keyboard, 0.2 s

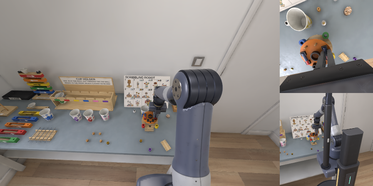R 112 616 473, -4 100 0, 100 4 -4, 9. Base. Camera 1528, 0 65 76, 100 0 0

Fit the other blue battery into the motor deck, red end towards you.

> f5 x9
